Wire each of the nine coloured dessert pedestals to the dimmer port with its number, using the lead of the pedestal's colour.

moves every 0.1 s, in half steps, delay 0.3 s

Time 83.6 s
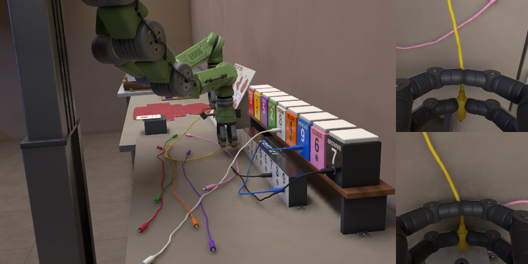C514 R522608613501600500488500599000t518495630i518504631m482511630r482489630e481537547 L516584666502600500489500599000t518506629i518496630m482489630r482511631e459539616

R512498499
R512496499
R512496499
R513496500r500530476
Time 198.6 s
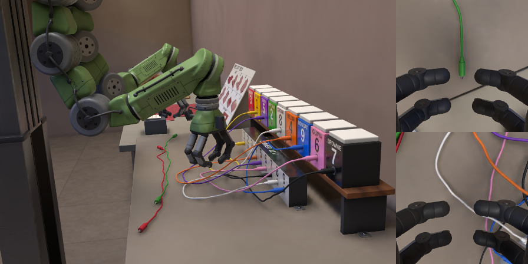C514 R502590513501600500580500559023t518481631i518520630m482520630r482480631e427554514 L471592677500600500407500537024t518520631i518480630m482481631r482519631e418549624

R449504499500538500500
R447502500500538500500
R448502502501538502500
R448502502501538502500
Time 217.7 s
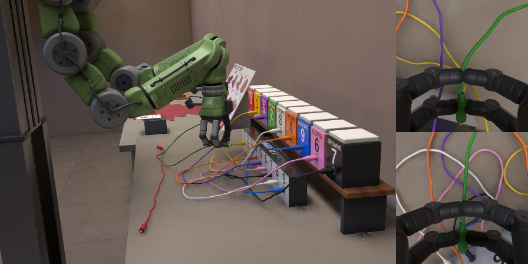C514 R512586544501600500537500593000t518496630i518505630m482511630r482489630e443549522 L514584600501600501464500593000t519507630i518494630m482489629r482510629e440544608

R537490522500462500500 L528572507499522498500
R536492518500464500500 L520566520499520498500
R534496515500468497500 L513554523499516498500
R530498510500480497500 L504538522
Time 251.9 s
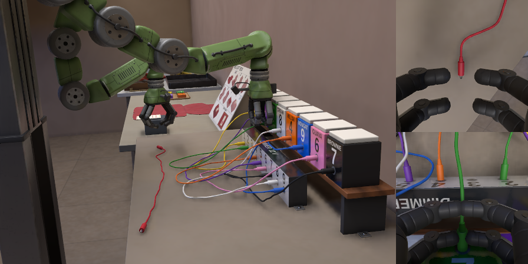C514 R547583582500600500488500599000t519493629i518504629m482511630r482489630e479521546 L461592635500600500416500446023t518520631i518480630m482480631r482520631e393553607

R493482498i500505501m500503501r500497501
R485470494i500501500
R466462478500506500500
R448464462498516501500
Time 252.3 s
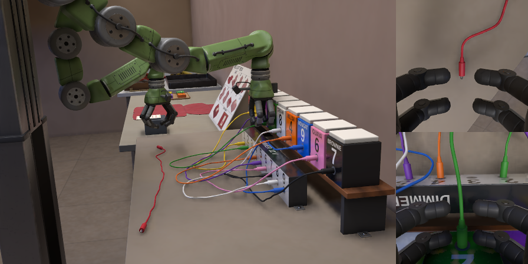C514 R548581582500600500488500599023t519481631i518520631m482520631r482480631e479521546 L461592635500600500416500446023t518520631i518480630m482480631r482520631e393553607

R433478443498526501500
R427494427500534500500
R427508417501538502500
R433514413500540503500
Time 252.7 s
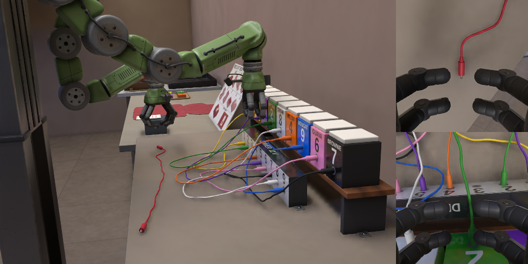C514 R538574575501600500499500600023t519481631i518520631m482520631r482480631e471530541 L461592635500600500416500446023t518520631i518480630m482480631r482520631e393553607

R441518409498540504500
R444520407498538504500
R444520407498538501500
R446520406498540501500
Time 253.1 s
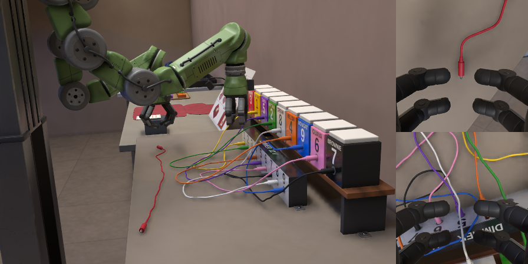C514 R524577557501600501527499596023t519481631i518520631m482520631r482480631e457541530 L461592635500600500416500446023t518520631i518480630m482480631r482520631e393553607

R447522404498540501500
R447522404498540501500
R446522406498538501500
R446522406500538503500
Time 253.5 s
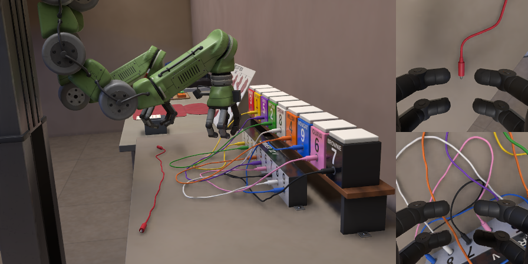C514 R513581537501600501553499585023t519481631i518520631m482520631r482480631e443547520 L461592635500600500416500446023t518520631i518480630m482480631r482520631e393553607

R446524406500538503500
R447524407498540501500
R447522407498540501500
R447520407497538502500
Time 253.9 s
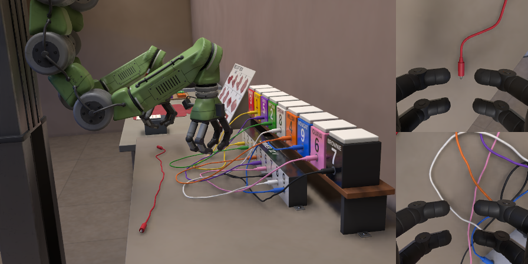C514 R502585517501600501575499566023t519481631i518520631m482520631r482480631e430551514 L461592635500600500416500446023t518520631i518480630m482480631r482520631e393553607

R445522408497538502500
R444522407498538501500
R446522406498538501500
R447520407498538501500
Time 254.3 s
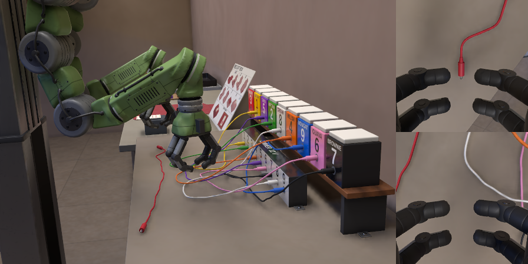C514 R491590497500600501591500542023t519481631i518520631m482520631r482480631e421553513 L461592635500600500416500446023t518520631i518480630m482480631r482520631e393553607

R444520410498540501500
R438518416497538500500
R431510439497534500500
R429502466498532501500
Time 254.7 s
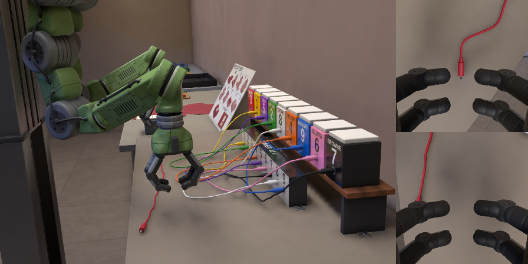C514 R480594477500600501599499515023t519481631i518520631m482520631r482480631e417555515 L461592635500600500416500446023t518520631i518480630m482480631r482520631e393553607

R442496497498526501500
R458492517498518501500
R478494517498510501500
hold
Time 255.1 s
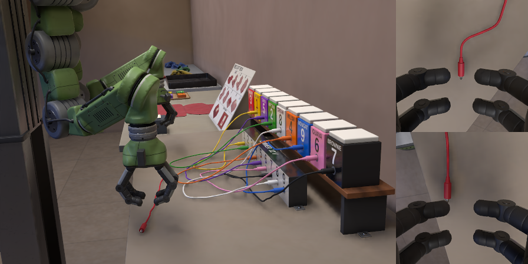C514 R467595469501600501600499492023t519481631i518520631m482520631r482480631e412555519 L461592635500600500416500446023t518520631i518480630m482480631r482520631e393553607

Re497470502
hold
R499500498
Re497470502
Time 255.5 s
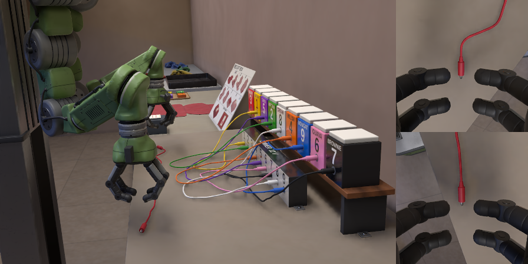C514 R464594471501600500599499487023t519481631i518520631m482520631r482480631e410554522 L461592635500600500416500446023t518520631i518480630m482480631r482520631e393553607

hold
hold
R500512510 L500516497
R501530522 L505538494
R503550530 L507560490499498498500
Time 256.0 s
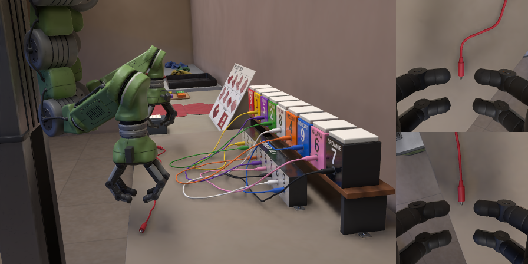C514 R464594471501600500599499487023t519481631i518520631m482520631r482480631e410554522 L461592635500600500416500446023t518520631i518480630m482480631r482520631e393553607

R504564532 L507572490499496498500
R501566524 L504572492
R500558513t500503500i500497500m500497500r500503500 L502564496t500498500i500503500m500503500r500497500
R499542506500500500500t500505500i500495500m500495500r500505500 L500544497t500496500i500505500m500505500r500495500
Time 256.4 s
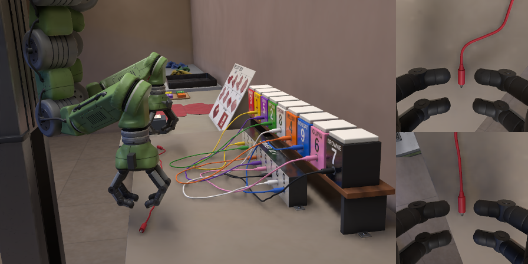C514 R464602476500600500599500487023t519481631i518520631m482520631r482480631e405555524 L462601633500600500416500445023t518520631i518480630m482480631r482520631e392555607

R498524501t500505500i500495500m500495500r500506500 L499526498t500496500m500505500r500495500
R499510498i500495500m500495500r500506500 L497512500t500496500i500505500m500505500r500495500
Rt500503500i500495500m500495500r500506500 Lt500497500i500505500m500505500r500495500
Ri500495500m500495500r500505500 L498500501500498500500t500497500i500505500m500505500r500495500
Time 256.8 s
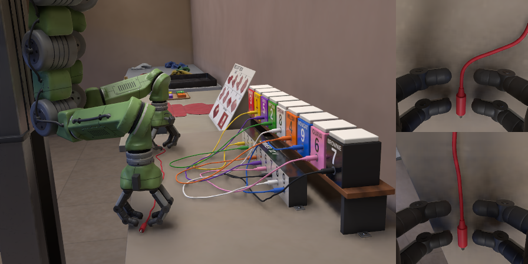C514 R465614478500600500599500487017t519484631i518517631m482517631r482483631e404555525 L463613632500600500417500445018t518517631i518483630m482483631r482517631e390555606

R498500501t500503500i500495500m500499500r500501500 Lt500497500i500505500m500505500r500495500
Rt500504500i500495500 Lt500496500i500505500m500500499r500500499
Rt500504500i500495500m500500499r500500499 Lt500496500i500505500m500499499r500500499
Rt500504500i500495500 Lt500496500i500505500
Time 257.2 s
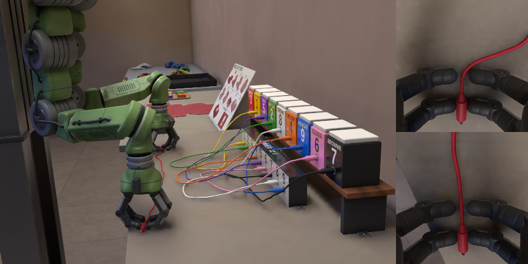C514 R465614478500600500599500487008t519488631i518511631m482513631r482488631e404555525 L463614633500600500417500444008t518513631i518489630m482487631r482513631e390555606

Rt500504500i500495500 Lt500496500i500505500
Rt500505500i500494500 Lt500496500i500505500
Rt500502499i500499499 Lt500495499i500506499
Rt500508494i500487491m500487493r500513493 Lt500496497i500507496m500505498r500495498
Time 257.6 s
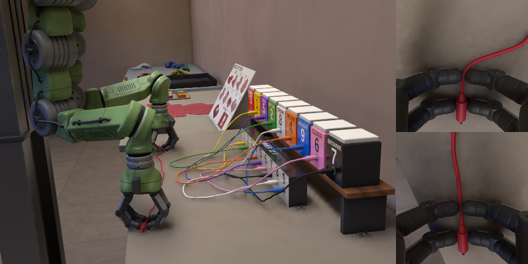C514 R464614478500600500599500487000t519491631i518507631m482514631r482487631e403555525 L463614633500600500417500444000t518509631i518493631m482486630r482513631e390555606

Rt500516487i500476480m500476484r500524484 Lt500488491i500519487m500518490r500482490
Rt500521482i500469471m500470476r500530475 Lt500481484i500528475m500527480r500473480
Ri500470473r500529476 Lt500479482i500530472m500529477r500471476
Rt500519484m500472479r500529477 Li500530472r500472477
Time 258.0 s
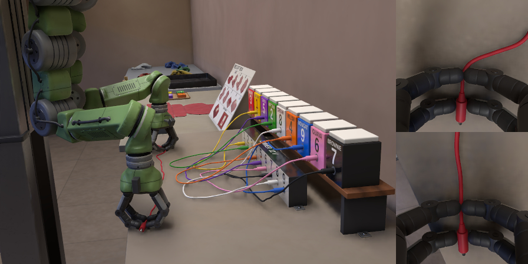C514 R464614478500600500599500487000t519493631i518507631m482512630r482489630e404555525 L463614633500600500417500444000t519508632i518494632m482487630r482512630e390555606

Ri500470474 Li500530473m500528478
Lt499480484r500472478
R500494500 L499494498
R500486503 L500482497
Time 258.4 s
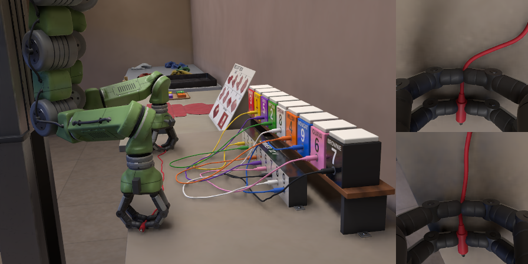C514 R464614478500600500599500487000t519493630i518506630m482510629r482489629e403555525 L463614633500600500417500444000t519507630i518495630m482489629r482510629e390555606

R502468506500496500500 L502470496500506500500
R507446515500486500500 L505462496500518500500
R518434527500478500500 L512458499500530500500
R537436542500472500500 L521458501500536500500
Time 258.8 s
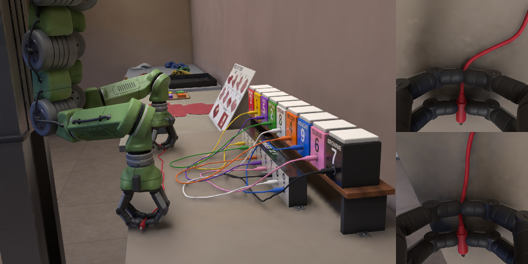C514 R465611479500600500599500488000t519493630i518506630m482510629r482489629e403554525 L463611632500600500416500445000t518506630i518495630m482489629r482510629e391555606

R553446553500468500500 L531464504500536500500
R563456560501466502500 L537472509500536500500t501480483
R567466562501466502500 L543480513501536502500
R570470562502466499500 L545486516501538502500i500530472
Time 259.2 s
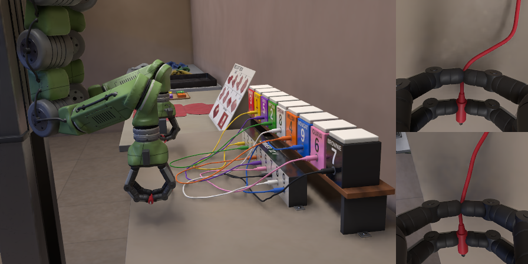C514 R472597487500600499600500508000t519493630i518506630m482510629r482489629e405554520 L467602632501600500406501467000t518507631i518495631m482489629r482510629e395555609

R569472563502466499500 L545492516500538500500
R567472565502466499500 L543496517499536498500
R565474566502466499500 L543496517500536500500
R561476569502466499500 L543494517502538499500
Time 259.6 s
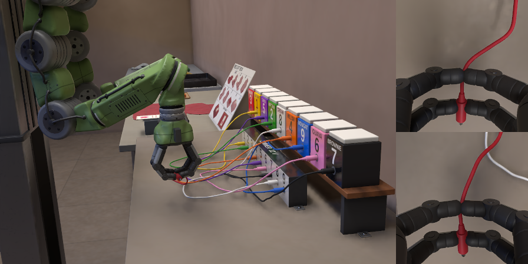C514 R487591501500600499594500533000t519493630i518506630m482510629r482489629e415554515 L477599635500600500400500495000t518507631i518495631m482489629r482510629e406555612

R554478574502468499500 L545492516502538499500
R548480582502468499500 L544492514500536500500
R538484586502466499500 L544490514499536498500
R529488591502466499500 L542488516500536497500
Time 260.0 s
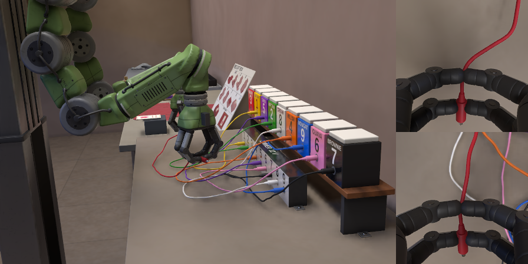C514 R500586516500600499583500556000t519493630i518506630m482510629r482489629e428552514 L487598639500600501403500522000t518507631i518495631m482489629r482510629e416555615

R520492593502466499500 L544486514502536499500
R514494595502466499500 L543484513500536500500
R512496594502466499500 L541482511500538500500
R510498596502468499500 L541482511500538497500
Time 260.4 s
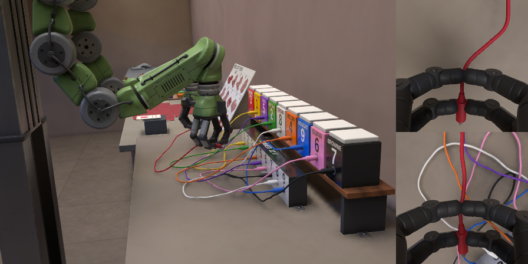C514 R507584536500600499566501575000t519493630i518506630m482510629r482489629e437549519 L497596643500600501412500548000t519507631i518495631m482489629r482510629e425552618

R510498596502468499500 L543480510500536497500
R509498594502466499500 L542478508502536499500
R510500596502466499500 L542476508502536499500
R513504596502466499500 L542476508500536500500
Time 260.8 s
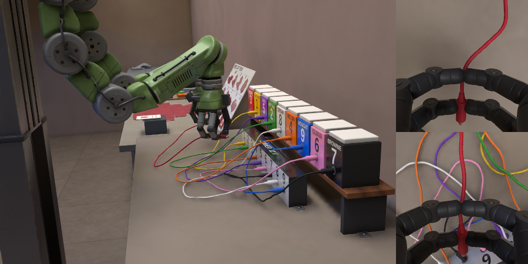C514 R510584557501600499546501589000t519493630i518506630m482510629r482489629e444548527 L506593645501600500429500570000t519507631i518495631m482489629r482510629e434549621

R518512589502468499500 L540476510499538498500
R525526579502468499500 L542478508500538497500
R532544561502468499500 L542478508502536499500
R540562535502468499500 L542480508502536499500
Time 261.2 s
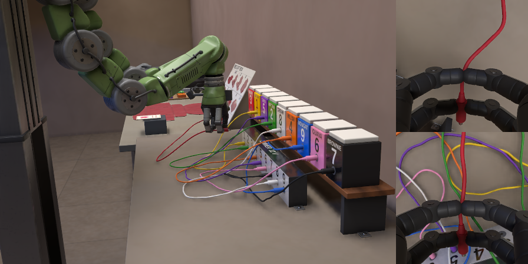C514 R513585578501600499522501598000t519493630i518506630m482510629r482489629e451545537 L516588648501600500451500587000t519507631i518495631m482489629r482510629e444545624

R542570508503470498500 L540482507500536500500
R536570490503472498500 L539484505500534500500
R524560482503480498500 L535488503500526497500
R513542480502490499500 L531496504500514497500
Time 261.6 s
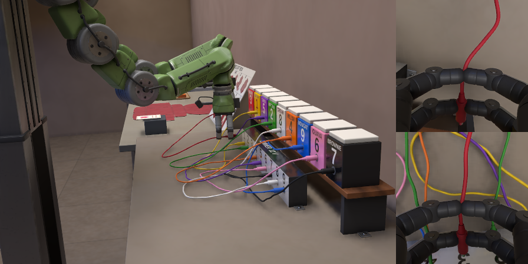C514 R521597588501600499498501600000t519493630i518506630m482510629r482490629e457541543 L525584650501600500477500597000t519507631i518495631m482489629r482510629e452539627

R505524484 L521500504
R502510489502500499500 L508498501
Lt499480483i500530473
hold
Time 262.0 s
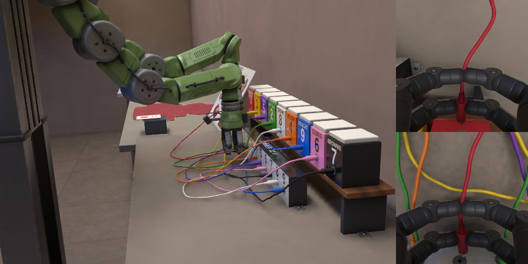C514 R525607585501600500489500599000t519493630i518506630m482510629r482490629e459540542 L532584652502600500489500599000t519507631i518495631m482489629r482510629e458535629

hold
Li500530472
hold
hold
L498496497
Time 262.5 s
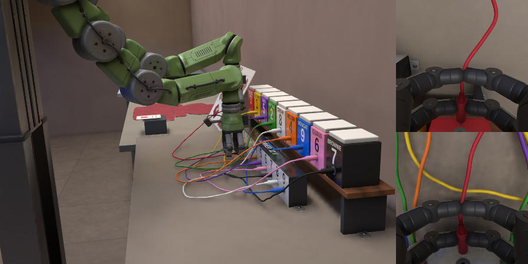C514 R525608584502600500489500599000t519493630i518506630m482510629r482490629e459541541 L532584652502600500489500599000t519507631i518495631m482489629r482510629e458535629

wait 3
R503500500500502500500 L503498498500500503500
R508500501500502503500 L509498498
R513498500500504503500 L514498499501500502500
R514498499 L514500499501500502500
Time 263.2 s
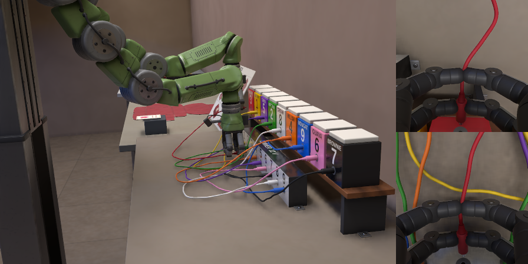C514 R525608584502600500489500599000t519493630i518506630m482510629r482490629e460540542 L532583652502600500489500599000t519507631i518495631m482489629r482510629e459534629

R514498499 L513498500
R512498499 L510496500
R510496500 L509496498
R509496498 L509494498
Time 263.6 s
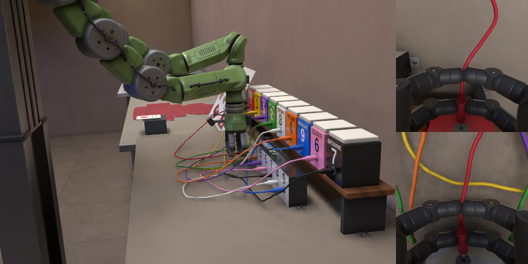C514 R528608585500600500491500600000t519493630i518506630m482510629r482490629e463537543 L536584652500600500489500599000t519507631i518495631m482489629r482510629e462531629

R512496499 L510494500
R513496500 L513496500
R516496501 L516496501
R517496499 L517496499500500500500
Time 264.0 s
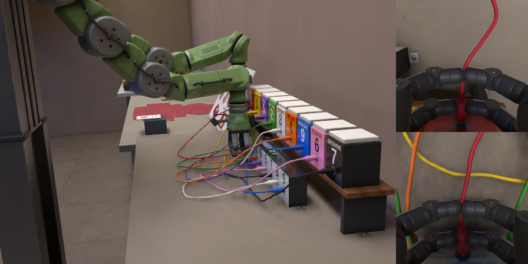C514 R530608585500600500491500600000t519493630i518506630m482510629r482489629e465536544 L538583652500600500489500599000t519507631i518495631m482489629r482510629e464530630

R518494501 L517496499
R518496501 L518496501
L518496501
R518496501
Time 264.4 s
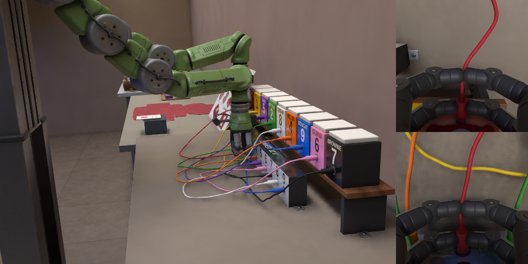C514 R531608585500600500491500600000t519493630i518506630m482510629r482489629e467533545 L539583652499600500488500599000t519507631i518495631m482489629r482510629e466528630

hold
hold
R507496500 L504496499
R496496498 L494496499
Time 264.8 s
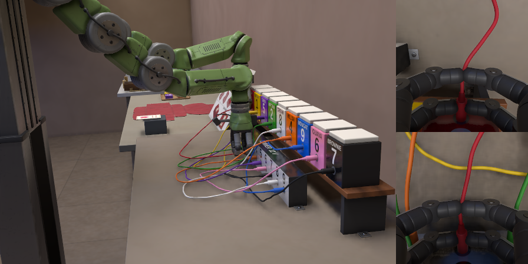C514 R531608585500600500491500600000t519493630i518506630m482510629r482489629e468533545 L539583652500600500488500599000t519507631i518495631m482489629r482510629e467527630

R494496499m500472478 L493498498r500471477
hold
R496496498500500500500 Lm500528478
hold
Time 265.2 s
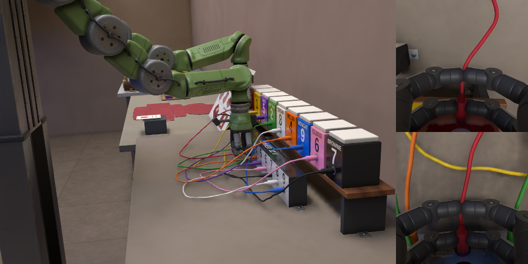C514 R531608585500600500491500600000t519493630i518506630m482510629r482489629e466535544 L539583652500600500488500599000t519507631i518495631m482489629r482510629e465529630

R499498498m500473479r500529478 Lr500472478
R502498499t499513489i500479483m500480486r500522485 L500498497t499486488i500522481m500521486r500479485
R504498499t499499497i500497495m500496497r500506496 L503498498t499501496i500503494m500505496r500495496
Rt500488500i500512500m500508501r500493501 L503496498t499511500i500488499m500493501r500508501
R503498498t500487501i500515501m500510502r500491501 Lt500513500i500485499m500490501r500510501
R502496499t500487502i500516502m500511502r500491501 Lt500513501i500483500m500490501r500510501
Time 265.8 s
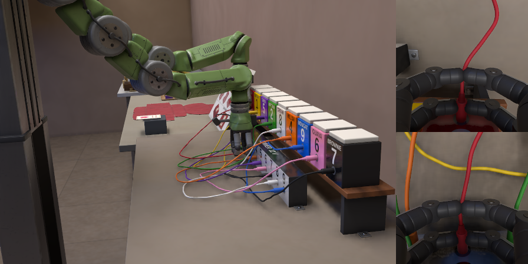C514 R531608585500600500492500600000t519493630i518506630m482510629r482489630e466535545 L539583652500600500488500599000t519507631i518495631m482489629r482510629e465529630

R499494498t500495500i500508501m500506501 L497496500t500505501i500492501m500494501r500506501
R493484498t500499500i500502500m500502500r500498500 L490482497m500499500r500501500
R486472495t500502500m500499500r500501500 L482468496t500498500i500501501m500501500
R475454494 L455458494
